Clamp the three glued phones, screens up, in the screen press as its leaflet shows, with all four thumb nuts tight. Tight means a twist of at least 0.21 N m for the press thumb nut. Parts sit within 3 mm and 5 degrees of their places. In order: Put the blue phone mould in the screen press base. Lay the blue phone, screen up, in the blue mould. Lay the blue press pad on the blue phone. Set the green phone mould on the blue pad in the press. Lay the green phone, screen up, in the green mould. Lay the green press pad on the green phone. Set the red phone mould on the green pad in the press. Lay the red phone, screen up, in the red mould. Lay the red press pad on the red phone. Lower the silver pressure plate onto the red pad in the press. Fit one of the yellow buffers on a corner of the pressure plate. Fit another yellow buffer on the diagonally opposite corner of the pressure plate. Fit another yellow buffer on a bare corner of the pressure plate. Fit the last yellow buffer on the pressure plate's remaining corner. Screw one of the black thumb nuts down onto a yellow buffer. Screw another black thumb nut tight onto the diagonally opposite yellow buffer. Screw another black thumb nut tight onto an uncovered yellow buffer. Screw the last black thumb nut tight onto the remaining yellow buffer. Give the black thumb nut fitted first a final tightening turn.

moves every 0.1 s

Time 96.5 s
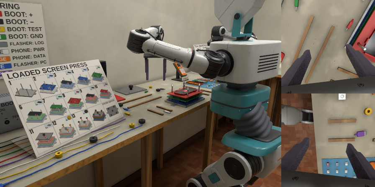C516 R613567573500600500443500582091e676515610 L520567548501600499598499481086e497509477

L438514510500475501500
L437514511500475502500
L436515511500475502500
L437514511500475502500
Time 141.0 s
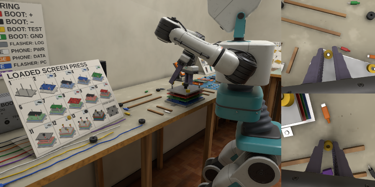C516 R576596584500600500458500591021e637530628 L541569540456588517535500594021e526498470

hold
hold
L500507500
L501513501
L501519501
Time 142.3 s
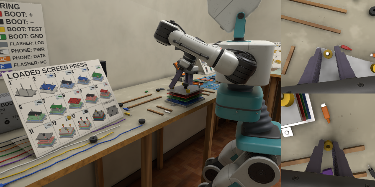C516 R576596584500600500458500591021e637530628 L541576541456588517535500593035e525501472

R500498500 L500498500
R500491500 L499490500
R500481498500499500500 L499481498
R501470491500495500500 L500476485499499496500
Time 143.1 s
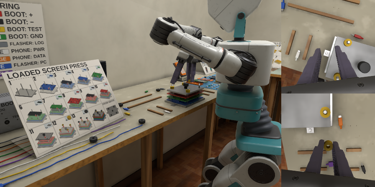C516 R576574572499600500438499579021e627520625 L541566521471595511535499594034e519500451

R497472449500474499500 L503505437493500483500
R497483445499471500500 L502505442493500484500
R497491443499470500500 L500505449494500486500
R498494447499473500500 L500503462495500490500
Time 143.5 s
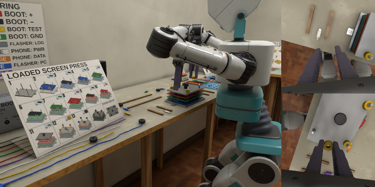C516 R575565548500600501411499546021e605511615 L542567496494600504535499594034e517509425

R498494454499477500500 L501502475496500493500
R499495468499483500500 L501501488
R499496481499489500500
R500498491499494500500
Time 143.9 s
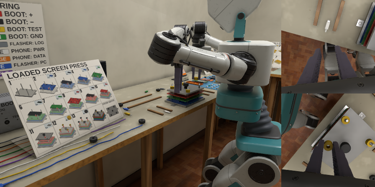C516 R574563533500600501402500520021e592508605 L542568489500600501535499594034e518512419

hold
R500500500
hold
B500500499
B500500489
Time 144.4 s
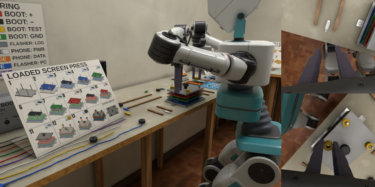C516 R574563533500600500402500519021e592508605 L542568489500600500535500594034e518512419

B500500472
R500500501 L501500501 B500500456
B500500451
B500500457
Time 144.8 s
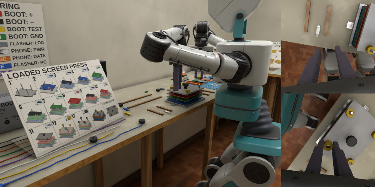C516 R580563539500600500405500530021e605508608 L543568499500600500546500589034e510512432

B500500472
hold
hold
hold
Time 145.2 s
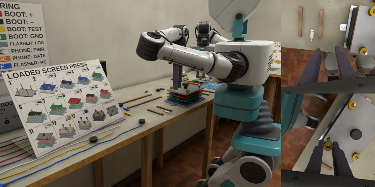C516 R582563541500600500406500535021e611508609 L544568503500600500550500587034e508512438

hold
L500500500
hold
hold
R500504501500491500500 L492501493500498500503
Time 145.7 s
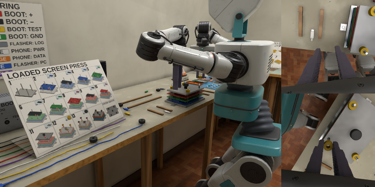C516 R582563541500600500406500533021e611508609 L543568503500600500550500587034e508512438

R500508501500482500500 L483502485500495500500
R500511501500483500500 L472504475500491500500
R501513501500487500500 L463506466500488500500
R500511501500493500500 L457508460500486500500
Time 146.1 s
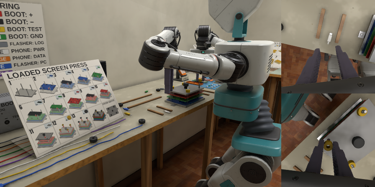C516 R582568541500600500401500510021e610513610 L530570490501600501536499593037e510518422

R500507500 L453509458500485500500
R501503500501499500500 L451508456499485501500
L450507454499485501500
R500500500500500500500 L449506455499484501500
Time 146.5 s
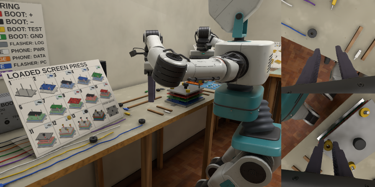C516 R582569541500600501400500509021e610514610 L511573473501600501517499599037e520526401

L448507456499484501500
L448506456499485501500
L449504455499485501500
L449504454500485501500
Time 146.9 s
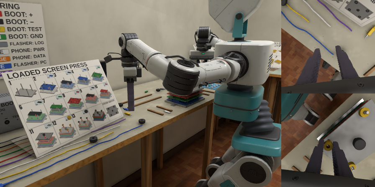C516 R582569541500600500400500509021e610514610 L486576451501600501490499600037e527530393

L449505453500484501500
L448504455499484501500
L448504458499485501500
L453508463499487502500e491496510
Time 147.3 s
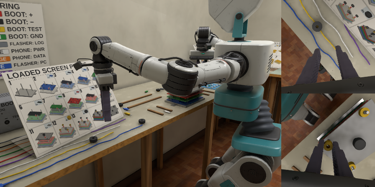C516 R582569541500600500400500509021e610514610 L467578433502600501470499595037e527530393

L460513469499489502500e492495510
L474517481499493502500
R500500500 L488517492499496502500
L496511498
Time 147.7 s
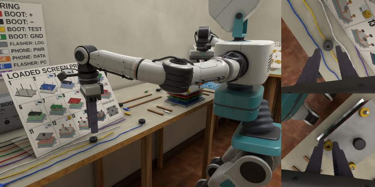C516 R582569541500600500400500509021e610514610 L456585424501600500458500591037e524530396

hold
hold
hold
hold
hold
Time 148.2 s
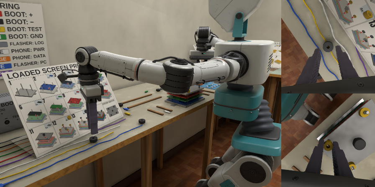C516 R582569541500600500400500509021e610514610 L456586424500600500458500591037e524530396

R499502501
R498503502
R498504501
R499504500
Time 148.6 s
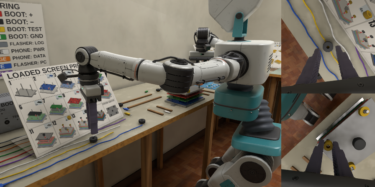C516 R582570542500600500400500509021e610515610 L456586424500600500458500591037e524530396

R500504500
R501503499
R501502499
hold
hold
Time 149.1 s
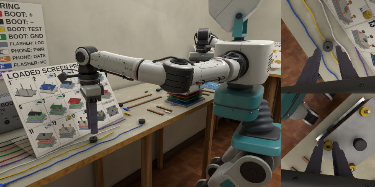C516 R582571542500600500400500509021e609515610 L455585424500600500458500591037e524530396

R501506500
R501512500
R501515499
R501514499
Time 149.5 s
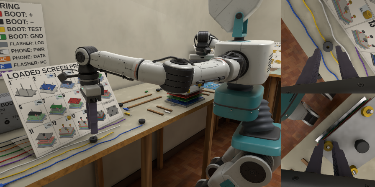C516 R582574542500600500400500509020e609517611 L456585424500600500458500591037e524530396

R502509499
hold
hold
hold
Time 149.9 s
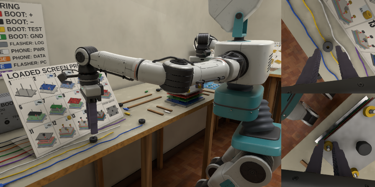C516 R582577542499600501400499509020e609518611 L455586424500600500458500591037e524530396

R500500500500500500500
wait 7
R500500500500500500514
hold
hold
hold
hold
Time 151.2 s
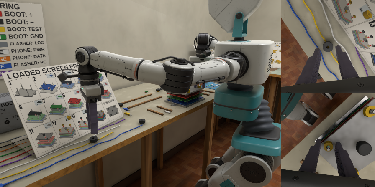C516 R582577542499600500400499509034e609518611 L456586424500600500458500591037e524530396

hold
R500498500 L499501500500503500510
R500490499499500499500 L498507500500513500500
R497481501499499499513 L497514500500520500500
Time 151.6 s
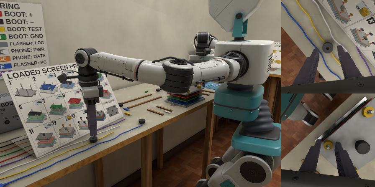C516 R582574542500600500400500509034e609518611 L455588424500600500470500596047e524530396

R487474510500497500500 L498516500500514500500
R476473520500494500500e507489501 L499515500
R463485533500490500500e509492503 L499514501
R452497543500488500500e505501503 L500513500
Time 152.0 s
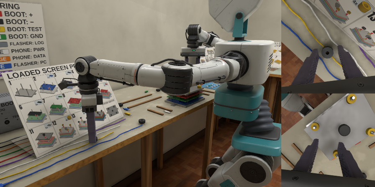C516 R569566552500600499400500497047e612514612 L454594424500600500478500598047e524531396

R450501546501487500500e499506501 L500509500
R453503545501487501500e497503499 L500506499500500500476
R454509545501487501500e493505497
R453516545501487501500e488510495
